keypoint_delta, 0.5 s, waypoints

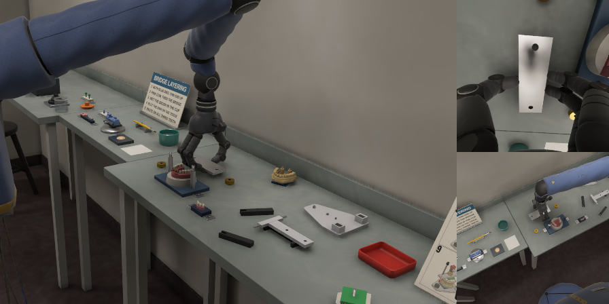R -48 580 1481, 1 100 0, -79 1 -61, 47, tips 0 -36 161, 15 34 162, -15 34 162. Camera 1413, 1 34 94, 100 -4 0

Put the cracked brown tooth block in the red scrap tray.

R501499500506501505491500494t500496506i500505506m500505505
